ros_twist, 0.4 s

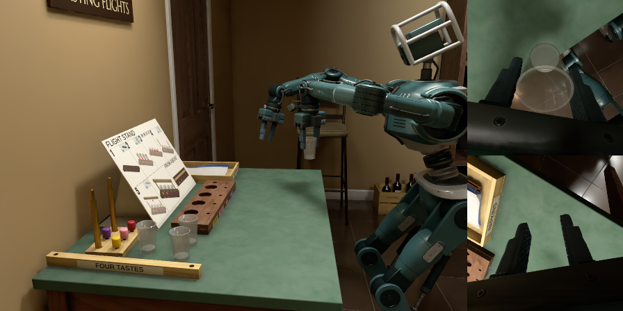R 623 -160 137, 24 18 -95, -78 -54 -30, 35. L 459 96 164, -1 -1 -100, -81 -58 1, 51. Base. Camera 605 1529 488, 9 -97 -25, -100 -9 -3

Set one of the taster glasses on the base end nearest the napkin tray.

right_twist: {linear: {x: 0.000, y: 0.000, z: 0.000}, angular: {x: 0.00, y: 0.00, z: 0.00}}
right_gripper: {position: 0.035}
left_twist: {linear: {x: 0.000, y: 0.000, z: 0.000}, angular: {x: 0.00, y: 0.00, z: 0.00}}
left_gripper: {position: 0.050}
cmd_vel: {linear: {x: 0.010, y: 0.160}, angular: {z: -0.228}}
